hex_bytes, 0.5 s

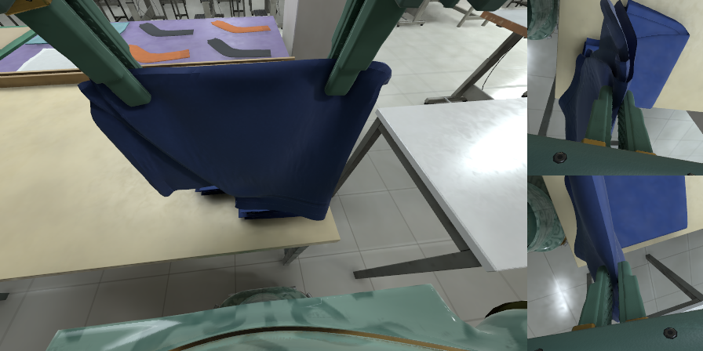R 69 86 167, -7 98 19, -8 -19 98, 8. L -116 86 153, 12 97 20, -13 -18 97, 8. Base. Head -6 57. Camera 419, 0 84 54, 100 0 0

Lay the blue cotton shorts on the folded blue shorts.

800800800800800800F63800800800800800800F5080070A800800800
